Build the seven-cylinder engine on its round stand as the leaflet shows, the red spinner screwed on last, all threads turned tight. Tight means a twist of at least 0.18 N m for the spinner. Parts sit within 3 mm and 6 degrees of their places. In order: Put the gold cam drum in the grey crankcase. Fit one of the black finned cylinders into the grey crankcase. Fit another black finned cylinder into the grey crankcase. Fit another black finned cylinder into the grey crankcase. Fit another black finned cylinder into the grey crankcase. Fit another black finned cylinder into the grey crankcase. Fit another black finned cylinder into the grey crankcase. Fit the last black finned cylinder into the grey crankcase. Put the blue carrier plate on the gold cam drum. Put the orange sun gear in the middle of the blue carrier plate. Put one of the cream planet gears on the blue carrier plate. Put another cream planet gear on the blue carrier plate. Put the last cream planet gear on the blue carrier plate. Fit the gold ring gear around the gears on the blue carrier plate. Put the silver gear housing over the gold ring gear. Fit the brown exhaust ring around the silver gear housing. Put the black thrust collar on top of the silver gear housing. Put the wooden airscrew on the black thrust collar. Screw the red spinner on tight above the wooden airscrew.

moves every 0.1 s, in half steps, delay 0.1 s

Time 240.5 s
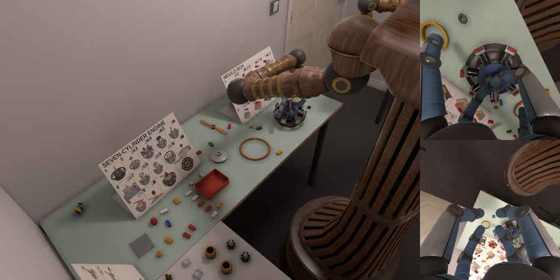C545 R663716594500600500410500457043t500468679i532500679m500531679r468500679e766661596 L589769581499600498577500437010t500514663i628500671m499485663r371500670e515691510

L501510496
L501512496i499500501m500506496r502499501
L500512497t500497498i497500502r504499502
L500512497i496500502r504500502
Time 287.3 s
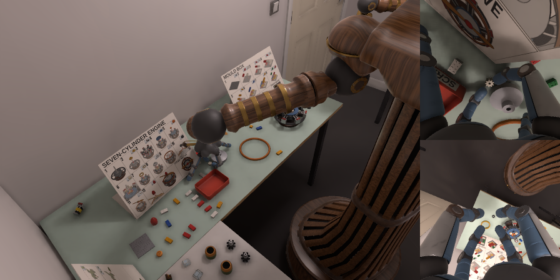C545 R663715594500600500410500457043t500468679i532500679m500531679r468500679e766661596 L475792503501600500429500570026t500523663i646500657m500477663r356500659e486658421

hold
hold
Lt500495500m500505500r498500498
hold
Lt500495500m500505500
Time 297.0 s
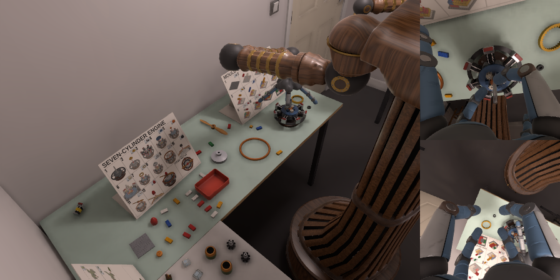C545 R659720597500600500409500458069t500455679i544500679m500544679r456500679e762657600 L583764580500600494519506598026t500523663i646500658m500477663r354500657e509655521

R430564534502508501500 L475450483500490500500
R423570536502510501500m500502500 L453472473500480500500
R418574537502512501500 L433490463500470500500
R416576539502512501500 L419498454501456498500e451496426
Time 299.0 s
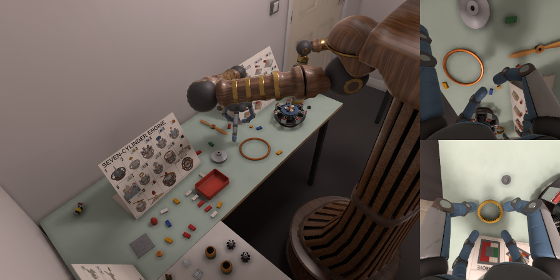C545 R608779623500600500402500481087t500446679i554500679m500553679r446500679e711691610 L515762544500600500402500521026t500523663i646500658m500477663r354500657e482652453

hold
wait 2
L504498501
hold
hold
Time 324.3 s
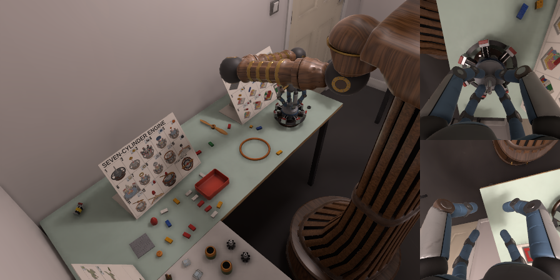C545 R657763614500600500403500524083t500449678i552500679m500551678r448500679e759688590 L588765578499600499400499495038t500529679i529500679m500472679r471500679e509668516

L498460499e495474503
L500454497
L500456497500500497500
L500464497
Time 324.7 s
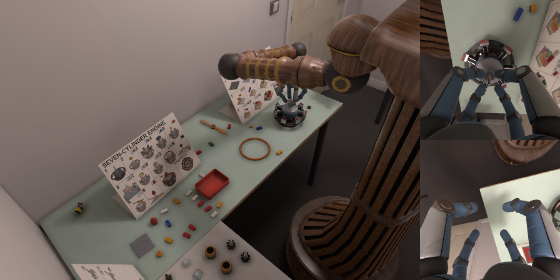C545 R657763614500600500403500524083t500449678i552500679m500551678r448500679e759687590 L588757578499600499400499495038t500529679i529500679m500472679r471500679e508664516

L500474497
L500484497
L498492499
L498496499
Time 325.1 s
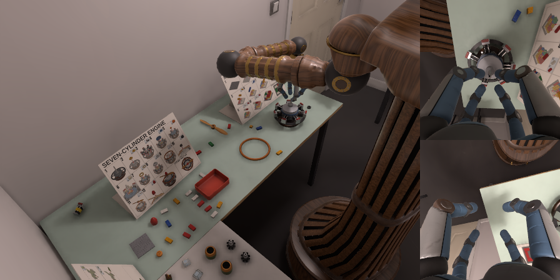C545 R657763614500600500403500524083t500449678i552500679m500551678r448500679e759688590 L588751578500600499400500495038t500529679i529500679m500472679r471500679e507661516

hold
L500498497
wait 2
Lt500504502i506500502m500496502r494500502
Lt500523507i532500507m500476506r467500508
Lt500547508i577500501m500447507r423500502
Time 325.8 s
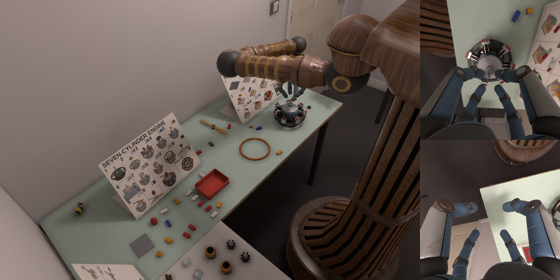C545 R657763614500600500403500524083t500449678i552500679m500551678r448500679e759688590 L588751579500600499400500495039t500529679i530500680m500471679r470500679e507661516

Lt500568500i597500485m500433501r403500485
Li586500472m500440494r415500471
Lt500536492r450500473
Lt500516495i521500485r479500485
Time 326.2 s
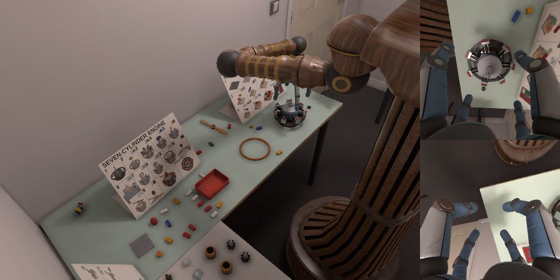C545 R657763614500600500403500524083t500449678i552500679m500551678r448500679e759688590 L588751579500600499400500495168t500595684i623500674m500407684r377500674e507661516

Li507500493r491500493
Li503500497
hold
L495500493t500489500m500505500
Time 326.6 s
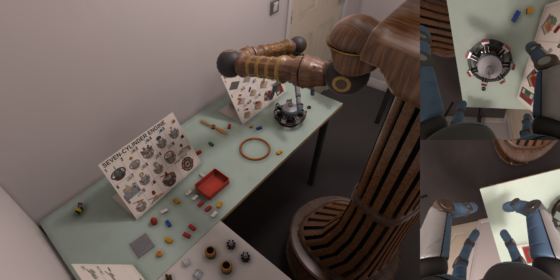C545 R657763614500600500403500524083t500449678i552500679m500551678r448500679e759688590 L588751579500600499400500495195t500610679i645500658m500391679r354500657e507661516

L490502487t500486500m500511500
L484504482503498500500m500511500
L477504477t500493500m500510500
L471506469500496500500t500495500m500510500e479498471
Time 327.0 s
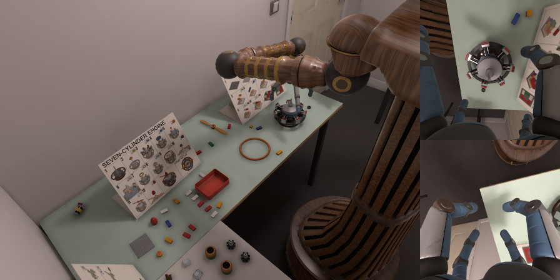C545 R657763615500600500403500524083t500449678i552500679m500551678r448500679e759688590 L586751577500600500400500495177t500598679i646500657m500401679r353500657e505661513

L466508466500494500500t500495500m500511500e476496466
L461510459500494500500t500495500m500510500
L455512454500492500500t500493500m500510500
L450514450500490500500t500493500m500511500
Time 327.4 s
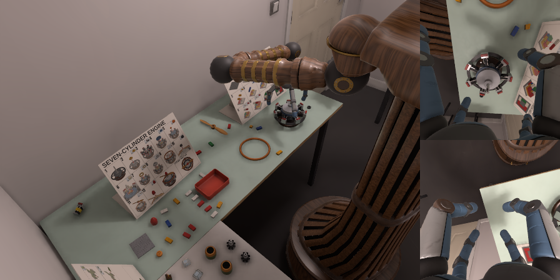C545 R657763614500600500403500524083t500449678i552500679m500551678r448500679e759688590 L578753570500600500400500491159t500591679i646500657m500413679r353500657e499661505

L445516447498488499500t500492500m500511500
L444516446500486500500t500493500m500511500e471498434
L444514446500486500500t500492500m500511500
L442514444499486502500t500493500m500512500
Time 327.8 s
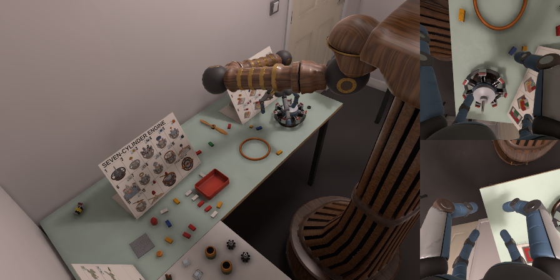C545 R657763614500600500403500524083t500449678i552500679m500551678r448500679e759688590 L567757559501600501402501482137t500582679i646500657m500425679r353500657e492662490

L444516446499486502500t500492500m500512500
L444516446500484500500t500492500m500512500
L444516446500484500500t500491500m500512500
L444516446500486500500t500489500m500513500
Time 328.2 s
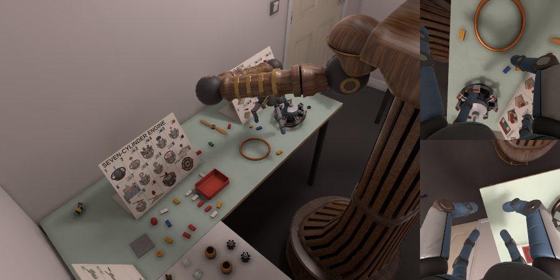C545 R657763614500600500403500524083t500449678i552500679m500551678r448500679e759688590 L554760547500600501404501471114t500572679i646500657m500439679r353500657e486662472

L444514446500486500500t500488500m500513498e490492429
L445514444499484502500t500488500m500513493e492490430
L444516446499484502500t500488500m500513489e494492429
L445518447500486500500t500487500m500511487
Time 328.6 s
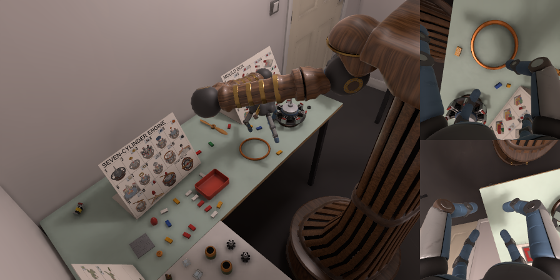C545 R657763614500600500403500524083t500449678i552500679m500551678r448500679e759688590 L541764536500600501408500460085t500559679i646500657m500454677r353500657e484661454

L445516447500488500500t500487495m500512490
L448518449500488500500t500487490m500511494
L453520453500488500500t500489487m500511498
L458522457499490502500t500489488m500507499
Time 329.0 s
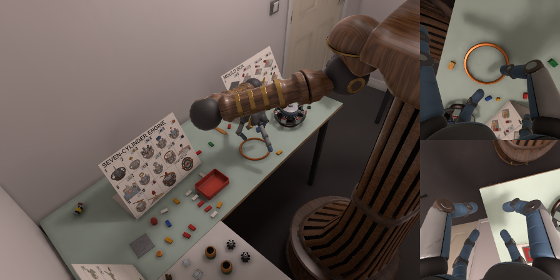C545 R657763614500600500403500524083t500449678i552500679m500551678r448500679e759688590 L529768524501600501413501451054t500542674i646500657m500469664r353500657e484660438

L461524462499492502500t500489493m500506500
L468526467500494500500m500505500
L474528475500494500500t500495499
L480528480t500496500
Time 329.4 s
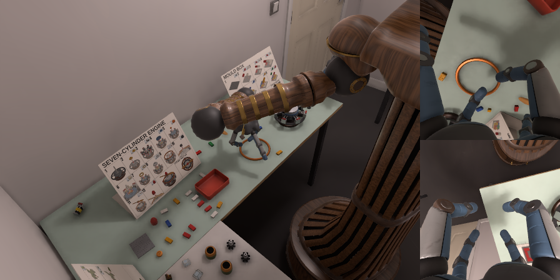C545 R657763614500600500403500524083t500449678i552500679m500551678r448500679e759688591 L520775515501600501416501445030t500528663i646500657m500478663r353500657e486661426

L488528486500496500500t500496500
L493526492t500495500
L498522496t500498499i499500501m500502498r501500501
L500518497t500497498i495500504m500505496r503500503
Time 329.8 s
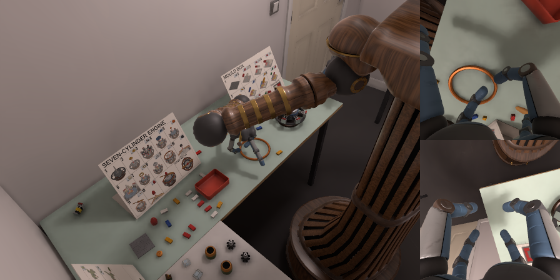C545 R657763614500600500403500524083t500449678i552500679m500551678r448500679e759688591 L517780513501600501418501443025t500524663i646500657m500479663r353500657e487664424

L501512498t500498500i501500500m500499500r501500500
L503506500i501500499m500498501
L503502500r498500498
hold
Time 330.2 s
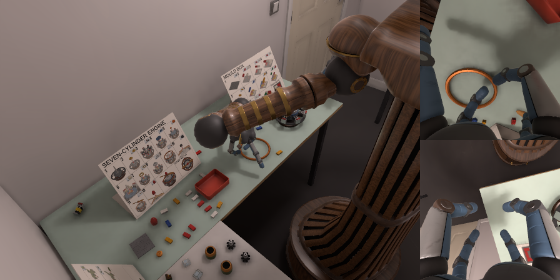C545 R657763614500600500403500524083t500449678i552500679m500551678r448500679e759688591 L517784513501600500418501443021t500521662i645500658m500480662r356500659e487666424

hold
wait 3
L503500500
hold
L503498500
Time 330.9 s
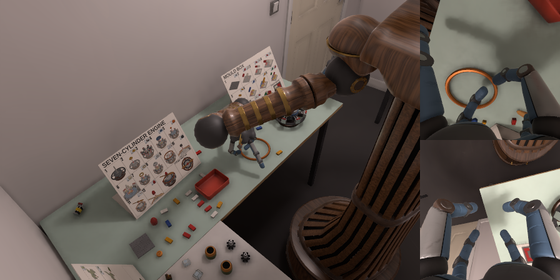C545 R657763614500600500403500524083t500449678i552500679m500551678r448500679e759688591 L517784513501600501418501443022t500521663i646500657m500479663r354500657e487666424

hold
hold
L504508501499498502500
L508520503
L506528505
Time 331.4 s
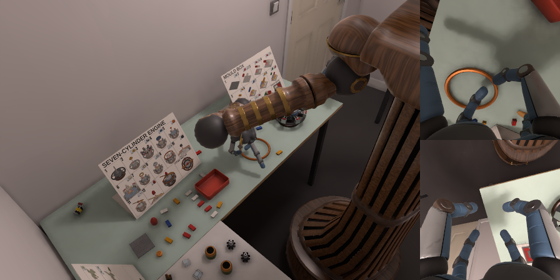C545 R657763614500600500403500524083t500449678i552500679m500551678r448500679e759688591 L518785514500600500418500442022t500521663i646500657m500479663r354500657e487667425

L503532502e502518514
L503530500
L501526498502500501500
L501518498
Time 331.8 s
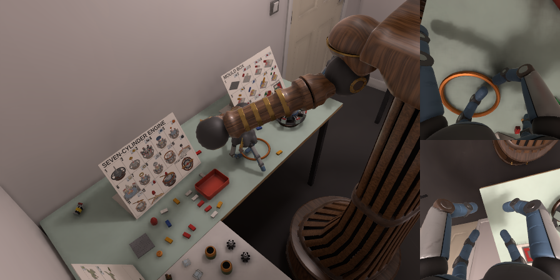C545 R657763614500600500403500524083t500449678i552500679m500551678r448500679e759688591 L518792514500600500418500442022t500521663i646500657m500479663r354500657e488671428

L501510498
L501504498
L501502498
hold
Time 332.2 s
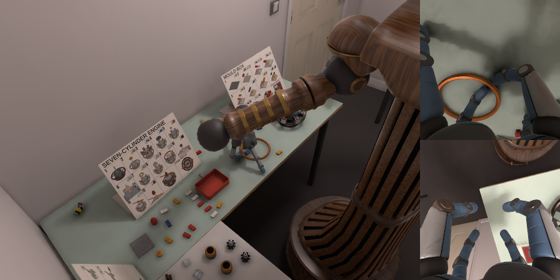C545 R657763614500600500403500524083t500449678i552500679m500551678r448500679e759688591 L518794514500600500418500442022t500521663i646500657m500479663r354500657e489673428

hold
Lt500498500m500502500
Lt500495500m500505500
hold
Lt500495500m500505500
Lt500495500m500505500
